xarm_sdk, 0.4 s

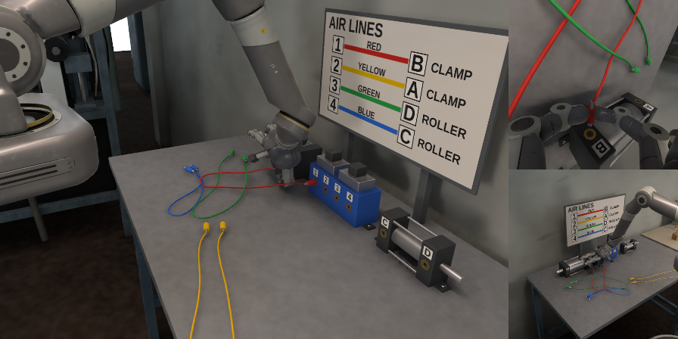R 714 161 46, 31 59 -75, 11 76 64, 7, tips 0 -18 158, 30 124 156, 0 11 160, -30 126 156. Base. Camera 0 -684 560, 54 72 -43, 80 -60 0
arm.set_servo_cartesian([713.9, 161.0, 45.8, 139.5, 9.8, 163.8])
arm.set_gripper_position(36)
arm.move_thumb(0.0, -18.3, 158.1)
arm.move_index(30.3, 124.4, 156.1)
arm.move_middle(0.0, 11.5, 160.1)
arm.move_ring(-30.3, 126.1, 155.7)
base.move(0.0, 0.0, 0.0)

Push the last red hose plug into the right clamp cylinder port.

arm.set_servo_cartesian([721.8, 161.2, 45.6, 139.5, 10.0, 163.8])
arm.set_gripper_position(0)
arm.move_thumb(0.0, -6.2, 150.7)
arm.move_index(30.3, 126.7, 154.2)
arm.move_middle(0.0, -7.4, 149.3)
arm.move_ring(-30.3, 125.8, 155.7)
